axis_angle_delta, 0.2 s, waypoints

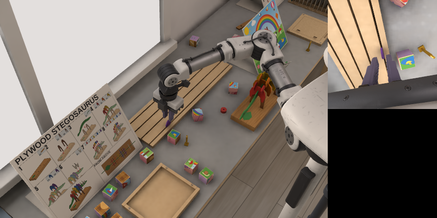R 677 219 73, 1 0 -100, -97 -26 -1, 18. Base. Camera -103 800 1232, 53 -38 -75, -59 -81 -1

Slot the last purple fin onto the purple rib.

position: 0.0 0.0 -2.6; rotation: 0.23 0.31 0.92 0.3
base: 0.0 0.0 0.0
